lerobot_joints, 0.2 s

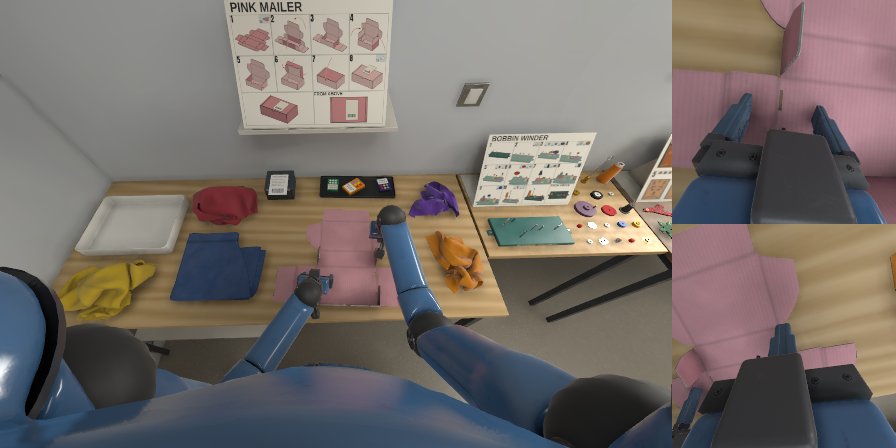R joints -13 19 73 -4 -76 14, 598 -110 95, 28 0 -96, -1 -100 0, 0. L joints -23 -10 88 -18 -47 32, 458 105 21, 57 0 -82, -1 -100 0, 87. Torso joints 805. Base. Camera 98 5 918, 55 5 -83, 9 -100 0
{"right_j1.pos": -13.0, "right_j2.pos": 18.6, "right_j3.pos": 73.2, "right_j4.pos": -3.5, "right_j5.pos": -76.1, "right_j6.pos": 13.8, "right_grip.pos": 0, "left_j1.pos": -23.4, "left_j2.pos": -10.4, "left_j3.pos": 88.5, "left_j4.pos": -17.6, "left_j5.pos": -47.0, "left_j6.pos": 31.6, "left_grip.pos": 92, "t1.pos": 804.5, "forward.pos": 0.0, "left.pos": 0.0, "turn_left.pos": 0.0}

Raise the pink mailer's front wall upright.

{"right_j1.pos": -13.1, "right_j2.pos": 18.7, "right_j3.pos": 73.2, "right_j4.pos": -3.6, "right_j5.pos": -76.0, "right_j6.pos": 13.9, "right_grip.pos": 1, "left_j1.pos": -23.6, "left_j2.pos": -11.1, "left_j3.pos": 85.9, "left_j4.pos": -20.1, "left_j5.pos": -43.0, "left_j6.pos": 34.0, "left_grip.pos": 92, "t1.pos": 803.3, "forward.pos": 0.1, "left.pos": 0.0, "turn_left.pos": 0.0}
